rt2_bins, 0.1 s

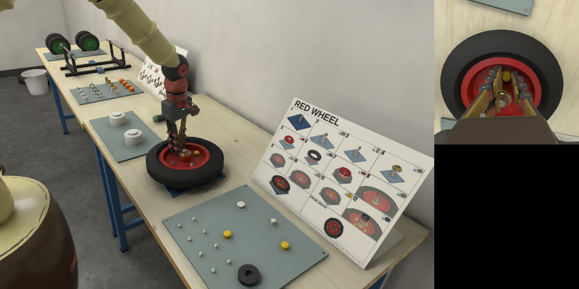R 513 306 69, 0 0 -100, 78 63 0, 18. Base. Camera 461 -579 612, 18 84 -52, 98 -19 3

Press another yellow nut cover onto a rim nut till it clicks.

0 128 128 128 128 129 128 192 128 128 128
